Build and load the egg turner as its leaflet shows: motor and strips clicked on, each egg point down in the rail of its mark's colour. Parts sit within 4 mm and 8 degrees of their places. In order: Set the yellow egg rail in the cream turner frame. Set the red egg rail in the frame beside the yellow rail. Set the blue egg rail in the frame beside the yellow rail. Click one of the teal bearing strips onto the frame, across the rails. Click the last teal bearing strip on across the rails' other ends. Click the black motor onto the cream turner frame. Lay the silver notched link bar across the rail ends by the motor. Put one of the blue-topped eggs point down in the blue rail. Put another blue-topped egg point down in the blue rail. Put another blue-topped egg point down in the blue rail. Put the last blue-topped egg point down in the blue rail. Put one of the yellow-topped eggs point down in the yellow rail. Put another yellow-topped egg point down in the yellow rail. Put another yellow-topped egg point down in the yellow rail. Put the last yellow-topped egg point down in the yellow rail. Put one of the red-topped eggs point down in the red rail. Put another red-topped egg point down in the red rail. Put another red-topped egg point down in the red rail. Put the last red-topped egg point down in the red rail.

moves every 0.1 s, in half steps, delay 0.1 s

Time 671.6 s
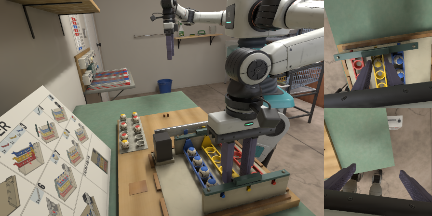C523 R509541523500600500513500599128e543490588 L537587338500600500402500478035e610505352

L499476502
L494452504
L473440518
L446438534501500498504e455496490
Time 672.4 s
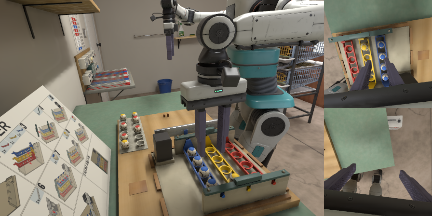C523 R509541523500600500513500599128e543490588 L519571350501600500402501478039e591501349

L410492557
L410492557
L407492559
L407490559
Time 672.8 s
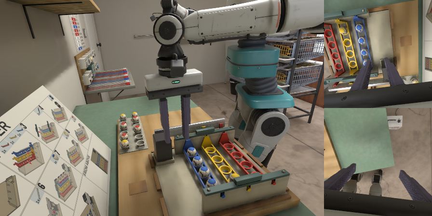C523 R509541523500600500513500599128e543490588 L497569364501600500402501478039e570496353

L410490557
L410492557e411482543
L408500557e412480552
L411510555
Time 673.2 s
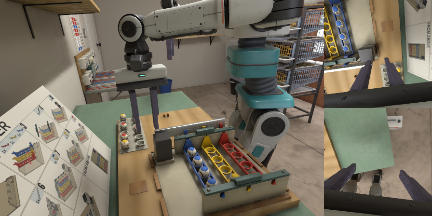C523 R509541523500600500513500599128e543490588 L479568375501600500402501478039e549492362

L421532551
L434552543
L460556524
L482548509
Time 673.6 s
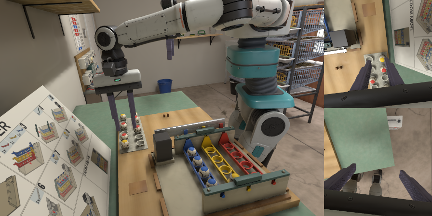C523 R509541523500600500513500599128e543490588 L463576386501600500402501478039e535495375

L496528501
hold
L501502498
hold
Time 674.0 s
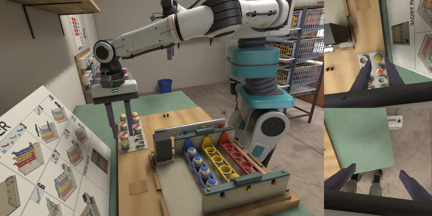C523 R509541523500600500513500599128e543490588 L462581386501600500402501478039e534497375

L501504498
L500518500
L502532501
L500538500
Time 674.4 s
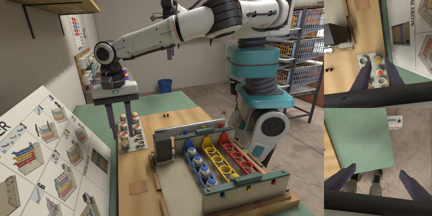C523 R509541523500600500513500599128e543490588 L462583386501600500402501478039e534499375

L500536500
L499520502499500502500
L500506500
hold
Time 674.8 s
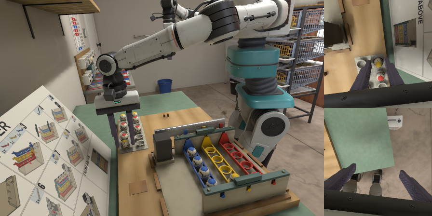C523 R509541523500600500513500599128e543490588 L462589386500600500402500478039e534501376

L500500500500500500484
hold
hold
hold
hold
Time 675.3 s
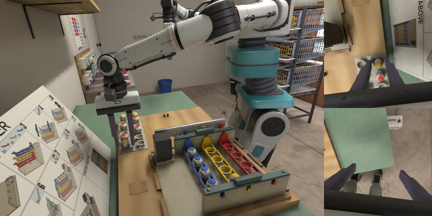C523 R509541523500600500513500599128e543490588 L462589386500600500402500478025e534501376

hold
hold
hold
L502478501
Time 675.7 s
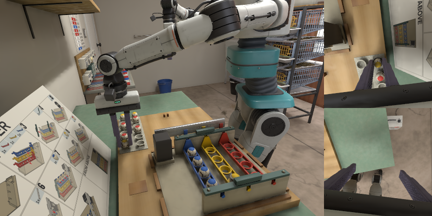C523 R509541523500600500513500599128e543490588 L462589386500600500402500478025e534501376

L503454499
L510426495
L521412488
L542414477
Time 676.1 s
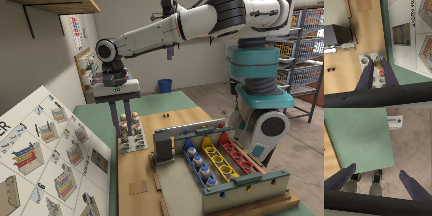C523 R509541523500600500513500599128e543490588 L465575385499600500402499478025e538495372

L563430467
L580458458
L590482455
L593496452
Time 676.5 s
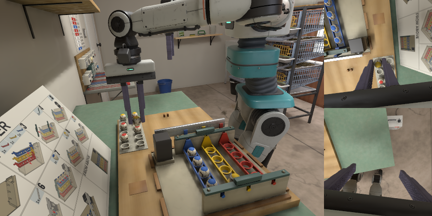C523 R509541523500600500513500599128e543490588 L481564377499600500402499478025e555493359

L593504452
L593508452
L595508453
L596508451
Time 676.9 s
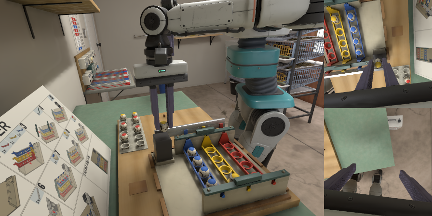C523 R509541523500600500513500599128e543490588 L502565366499600500402499478025e576497351

L593510452e594526491
L593512452e595530495
L591518453e590528502
L585534456e584528508
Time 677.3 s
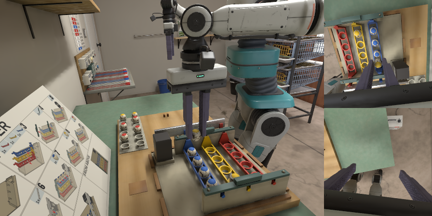C523 R509541523500600500513500599128e543490588 L524569354499600500402499478025e597503350

L577550461
L554568472
L531576483
L513560494
